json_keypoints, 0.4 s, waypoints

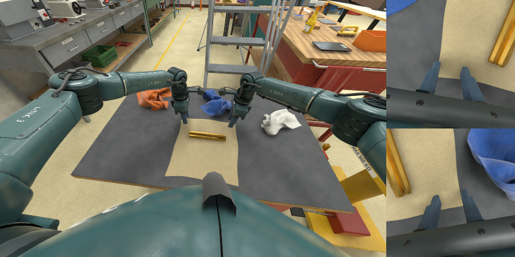R 584 -105 829, 0 15 -99, 100 -1 0, 36. L 583 104 827, 1 -12 -99, -100 0 -1, 36. Base. Head 7 49. Camera 107 10 1306, 65 8 -75, 13 -99 0
{"right": {"points": [583.6, -122.9, 947.6, 555.9, -104.5, 829.0, 612.1, -105.0, 829.1]}, "left": {"points": [582.2, 119.3, 946.0, 554.8, 104.3, 826.7, 611.3, 104.4, 827.1]}, "base": [0.0, 0.0, 0.000], "head": [0.126, 0.854]}

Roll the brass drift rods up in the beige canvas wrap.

{"right": {"points": [580.1, -123.2, 935.7, 552.4, -104.7, 817.0, 608.6, -105.2, 817.2]}, "left": {"points": [581.6, 119.4, 933.7, 554.3, 104.4, 814.5, 610.7, 104.6, 814.9]}, "base": [-0.2, 0.0, 0.000]}
